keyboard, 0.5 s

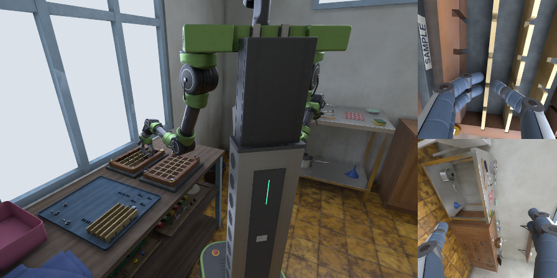R 726 415 1352, 60 28 75, 18 -96 22, 126, tips 0 -75 146, 12 74 147, -12 74 147. L -416 676 1276, 3 100 -6, -89 5 46, 12, tips 0 15 145, 12 -15 147, -12 -14 146. Base. Camera 721, 0 40 92, 100 1 0

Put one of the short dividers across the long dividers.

L> d1 r57 s12 i2 q10 j2 x7 thumb 0 -4 -1 index 0 4 -2 middle 0 3 -1
